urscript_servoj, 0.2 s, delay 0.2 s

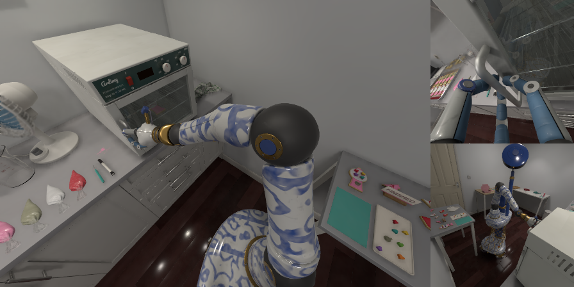R joints -34 25 28 108 124 26 3, 308 600 239, 5 94 -32, 49 -31 -82, 11, tips 0 -15 147, 8 5 147, -15 7 147. Torso joints 497. Base. Head 15 50. Camera 14 171 666, 61 17 -77, 26 -97 0
servoj([-0.6019, 0.4343, 0.4843, 1.8854, 2.1595, 0.4453, 0.0475])
rq_move(235)
set_thumb([0.000, -0.015, 0.147])
set_index([0.008, 0.005, 0.147])
set_middle([-0.015, 0.007, 0.147])
set_torso([0.497])
set_base([0.000, 0.000, 0.0000])
set_head([0.2635, 0.8808])

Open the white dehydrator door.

servoj([-0.5997, 0.4348, 0.4843, 1.8850, 2.1562, 0.4462, 0.0497])
rq_move(255)
set_thumb([0.000, -0.017, 0.147])
set_index([0.005, 0.003, 0.146])
set_middle([-0.006, 0.004, 0.147])
set_base([0.000, 0.000, -0.0001])
